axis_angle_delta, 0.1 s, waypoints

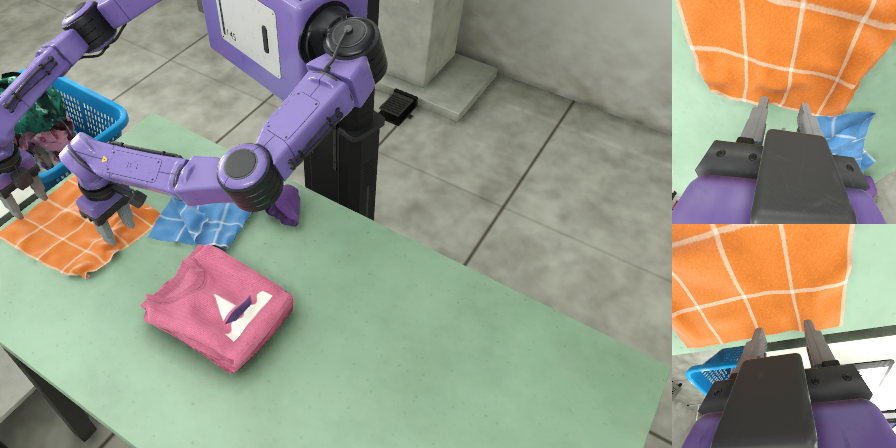R 609 -215 833, 0 0 -100, 97 26 0, 55. L 504 -5 842, -1 -1 -100, -97 -26 1, 43. Base. Camera 720 919 1835, -43 -48 -76, -74 67 0

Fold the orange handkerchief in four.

right position: -2.6 -0.6 0.0; rotation: 0.64 -0.77 -0.03 0.1; gripper: 4.8
left position: -0.1 0.1 -0.6; rotation: 0.38 -0.92 -0.10 0.4
base: 0.0 0.0 0.0
